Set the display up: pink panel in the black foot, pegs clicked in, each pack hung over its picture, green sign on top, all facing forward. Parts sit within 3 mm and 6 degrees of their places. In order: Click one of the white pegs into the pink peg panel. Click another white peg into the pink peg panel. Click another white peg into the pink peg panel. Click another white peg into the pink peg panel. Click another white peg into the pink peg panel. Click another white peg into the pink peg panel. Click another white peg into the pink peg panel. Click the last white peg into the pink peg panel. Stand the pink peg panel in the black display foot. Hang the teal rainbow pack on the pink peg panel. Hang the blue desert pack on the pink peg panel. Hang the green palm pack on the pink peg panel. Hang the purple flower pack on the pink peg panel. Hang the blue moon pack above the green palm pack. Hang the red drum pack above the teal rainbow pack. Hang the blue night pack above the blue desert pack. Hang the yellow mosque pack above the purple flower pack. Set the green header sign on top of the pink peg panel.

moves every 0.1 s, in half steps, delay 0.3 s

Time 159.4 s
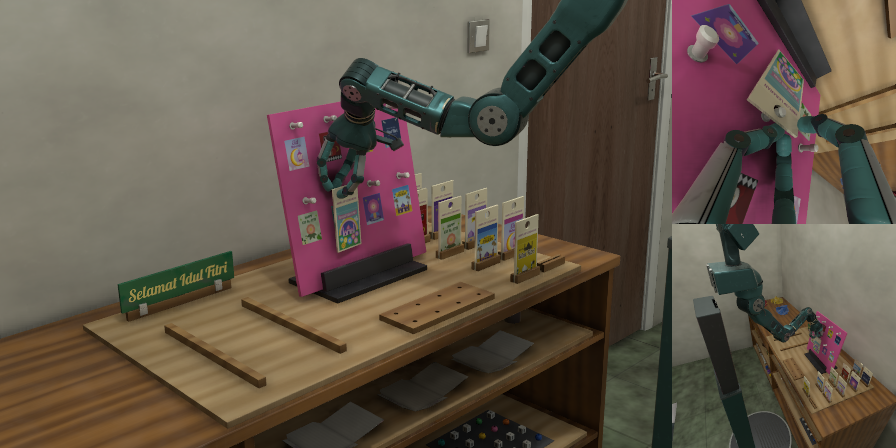C518 R494612663462592509461493408013t500491653i524514652m492504653e567572616

R545516479
R540538491
R526552505498500498500
R510554514
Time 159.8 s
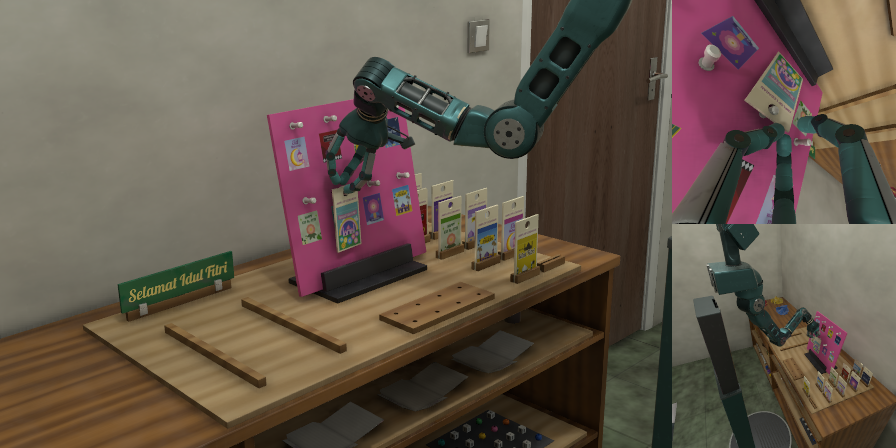C518 R499609660458589516458497409013t500491653i524514652m492504653e573576611

R495542520498500498500
R483526524
R479512523
R484506516
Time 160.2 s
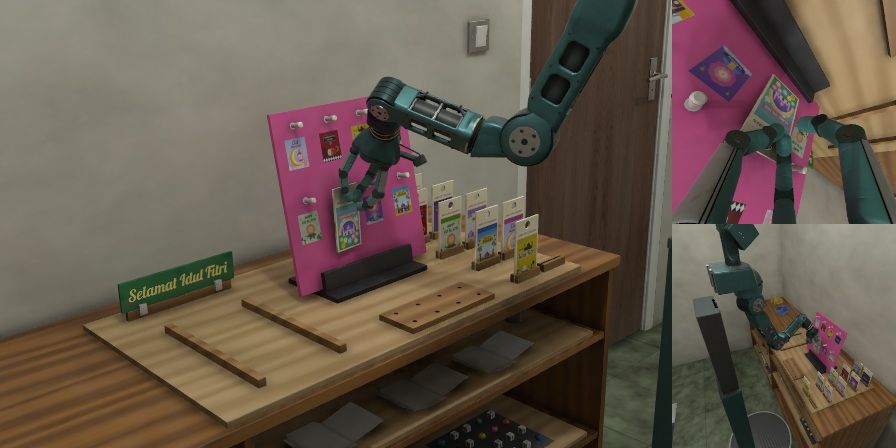C518 R503620661459590515458496409013t500491653i524514652m492504653e579580610

R492502508
R502498500
R525492477
R551488459500498498500
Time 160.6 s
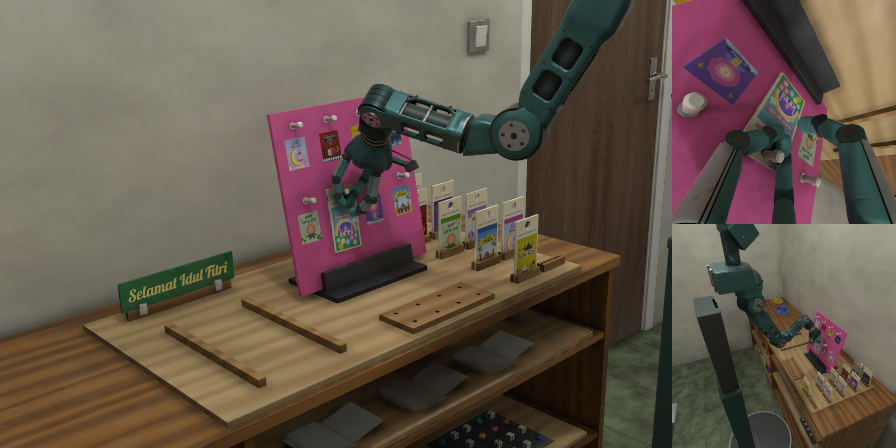C518 R500622665459590514458496409013t500491653i524514652m492504653e576578612

R575492472502498494500
R592496504502498492500
R597502527502498490500
R595504540504496488500
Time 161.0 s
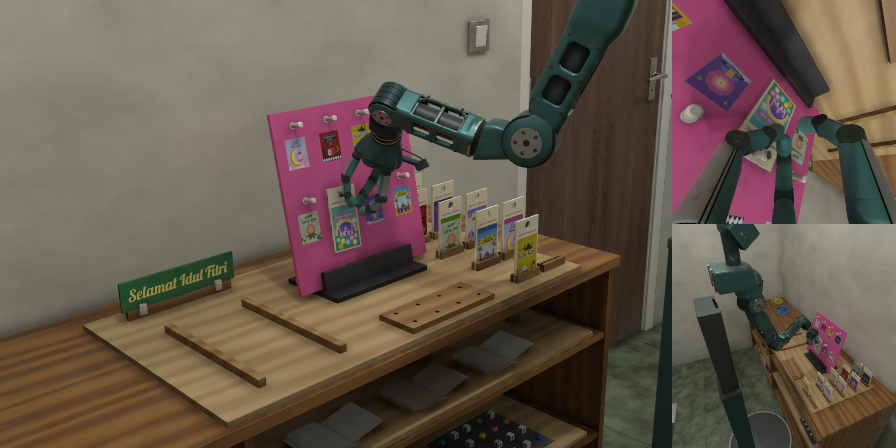C518 R505621661459590514459496409013t500491653i523514652m492504653e580580610

R593506542504496486500
R593506542504498486500
R593506540504498488500
R593504540504496488500
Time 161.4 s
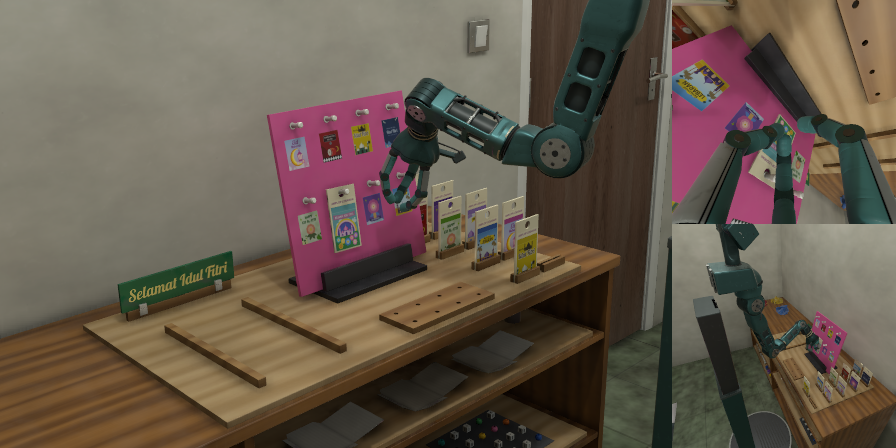C518 R527621665466593516461501408013t500491653i523514652m492504653e593585607

R593504540504496488500
R593506542504498488500
R589508540504498488500
R581510536504498488500
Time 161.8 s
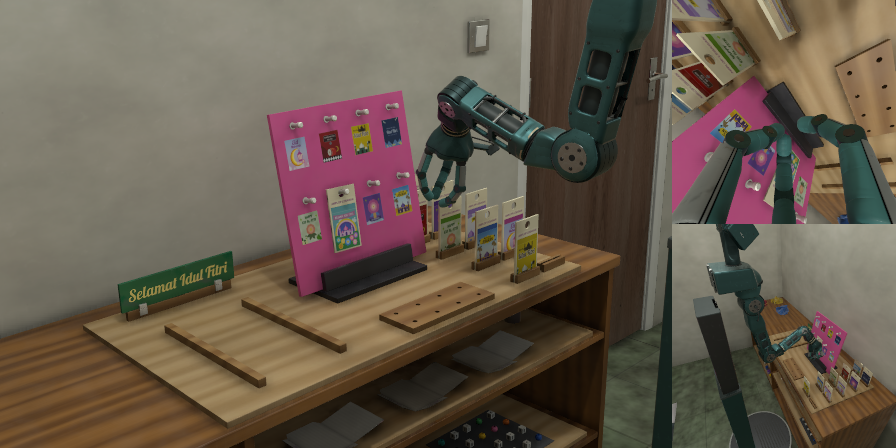C518 R548622674474595517464507407013t500491653i523514652m492504653e602587605

R557524525504498492500
R530534511
R512526504502500498500
hold
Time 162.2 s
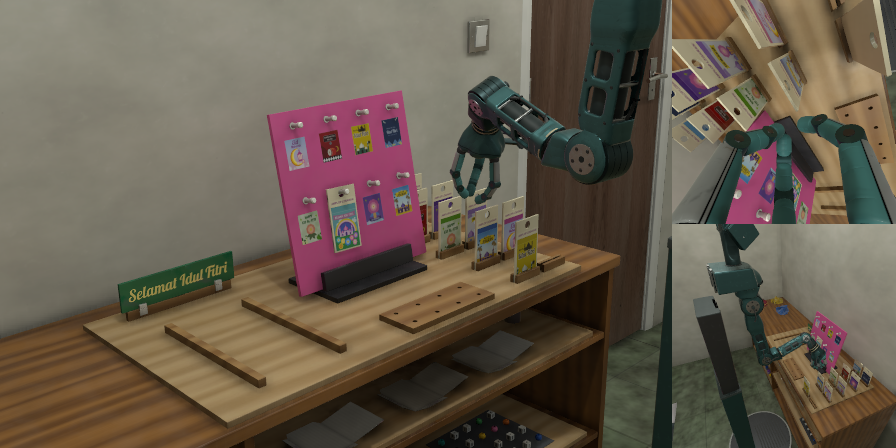C518 R566624682482597518466511407013t500491653i523514652m492504653e607587603

hold
hold
hold
hold
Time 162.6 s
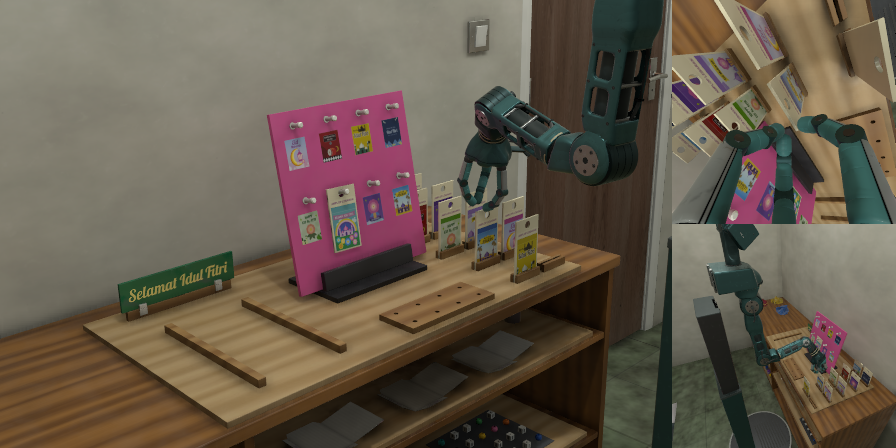C518 R569628682483597519467513407013t500491653i523514652m492504653e609588601

R498498500
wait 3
R502516498
R502534496
R504538496
R504530496
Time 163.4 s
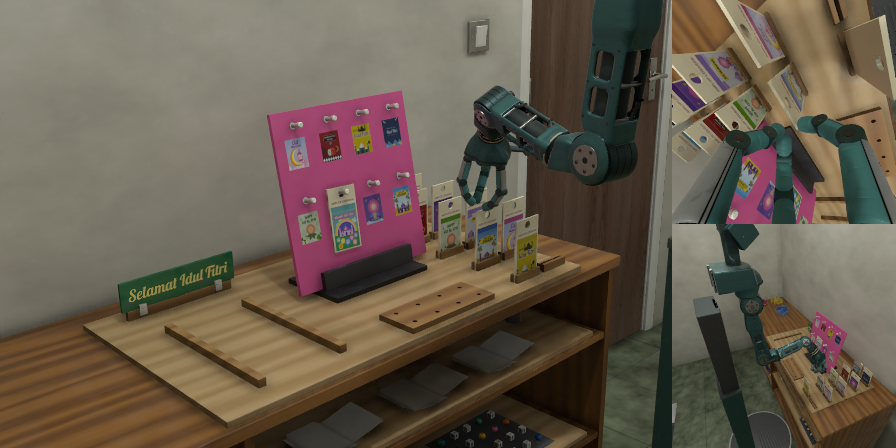C518 R568628683483597519466513407013t500491653i523514652m492504653e609588601

R504518496
hold
hold
hold
